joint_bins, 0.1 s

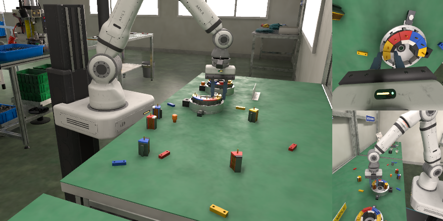R joints -29 20 118 0 42 94, 449 218 52, 0 0 -100, -91 -42 0, 33. Torso joints 444. Base. Camera 848 -796 389, -50 79 -35, 84 54 1

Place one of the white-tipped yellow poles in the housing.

128 128 128 128 127 128 0 128 128 128 128
